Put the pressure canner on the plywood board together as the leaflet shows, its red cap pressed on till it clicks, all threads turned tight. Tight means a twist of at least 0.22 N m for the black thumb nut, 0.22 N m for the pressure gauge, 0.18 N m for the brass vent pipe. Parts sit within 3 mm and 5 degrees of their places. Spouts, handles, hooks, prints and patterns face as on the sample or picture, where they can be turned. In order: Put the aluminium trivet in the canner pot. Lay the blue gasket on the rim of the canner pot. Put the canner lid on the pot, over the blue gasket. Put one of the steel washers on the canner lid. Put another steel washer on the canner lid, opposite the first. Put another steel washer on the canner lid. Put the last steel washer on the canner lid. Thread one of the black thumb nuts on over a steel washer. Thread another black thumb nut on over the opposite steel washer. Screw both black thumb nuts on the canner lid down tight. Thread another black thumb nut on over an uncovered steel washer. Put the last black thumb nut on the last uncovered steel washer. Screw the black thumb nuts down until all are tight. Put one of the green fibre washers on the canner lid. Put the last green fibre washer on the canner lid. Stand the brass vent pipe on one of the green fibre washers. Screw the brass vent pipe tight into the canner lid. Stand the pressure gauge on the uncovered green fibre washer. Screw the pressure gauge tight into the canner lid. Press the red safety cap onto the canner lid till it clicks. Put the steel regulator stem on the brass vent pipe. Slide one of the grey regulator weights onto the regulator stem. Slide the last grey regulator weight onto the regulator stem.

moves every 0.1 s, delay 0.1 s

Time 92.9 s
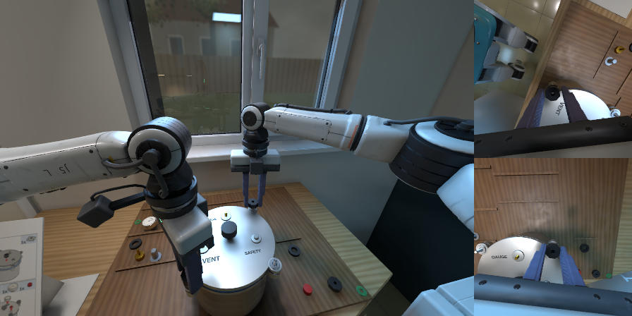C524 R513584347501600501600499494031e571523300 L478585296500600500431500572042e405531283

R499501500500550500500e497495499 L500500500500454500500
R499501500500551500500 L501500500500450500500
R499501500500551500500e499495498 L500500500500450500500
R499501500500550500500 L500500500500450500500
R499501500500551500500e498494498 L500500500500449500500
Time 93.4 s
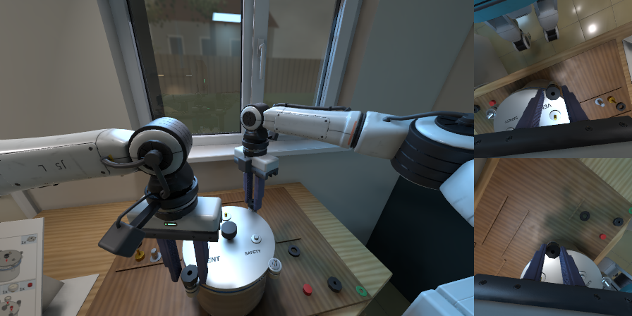C524 R513585347501600500552499415030e570520299 L478585296500600500400500497042e405526281

R499501500500551500500 L500500500500449499500
R499501500500550500500 L500500500500449499500e499488495
R499501500500550500500 L500500500500449500500
R499501500500551500500e498493497 L500500500500450500500
R499501500500551500500 L500500500500450500500
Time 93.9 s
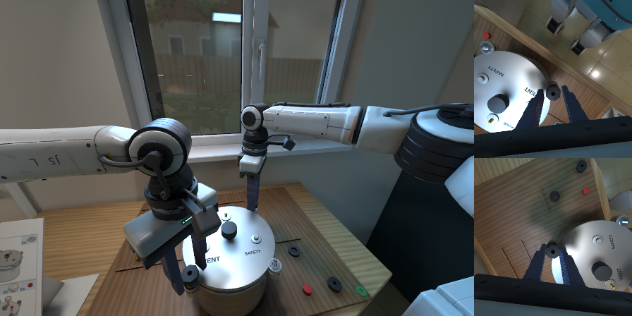C524 R513585347500600499459499409030e569518298 L478585296500600500448500415042e405520279

R499501500500551500500e498493497 L499500500500449500500
R499501500500550500500 L500500500500449499500e501487494
R499501501500550500500 L499500500500449499500
R499501501500551500500e497493497 L499500500500450500500
R499501501500551500500 L500500501500450500500
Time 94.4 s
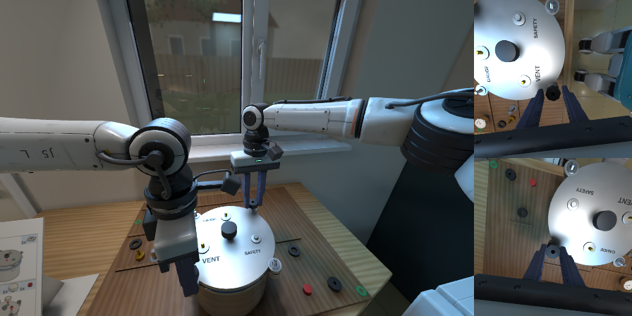C524 R513585347500600499401499483030e568513297 L478585296500600500542500409042e405514277

R499501501500551500500 L500500501500449500500
R499501501500551500500e496491496 L500500500500449500500e504486493
R499501501500550500500 L500500500500450500500
R499501501500550500500e500499499 L500500500500450500500
R499501501500551500500 L500500501500449500500
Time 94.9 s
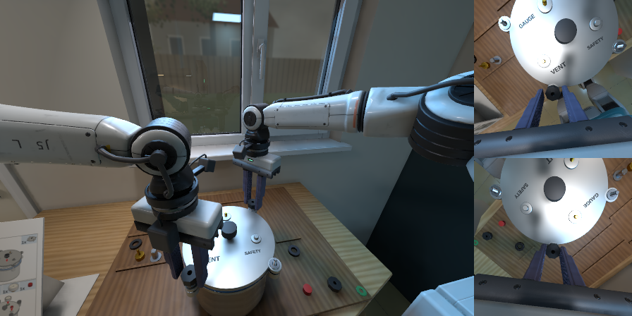C524 R513585347499600500431500573030e566509295 L478585296500600500599500483042e407507274

R500501501500551500500e501501500 L500500501500451500481
R500501500500551500500 L499500501500460500500
R500501500500547500500 L499500500500472500500e504489494
R500501500500529500500 L500500500500486500500
L500500500500501500500
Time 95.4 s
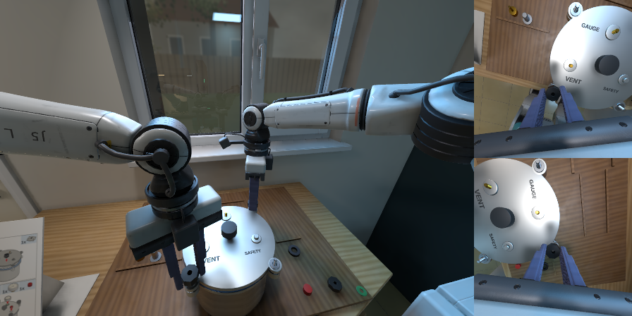C524 R513585347499600501520499598030e566508294 L478585296500600500580500560032e410500270

L500500500500524500500
L500500500500544500500
L500500500500552500500
L500500500500553500500
L500500500500553500500e495513506
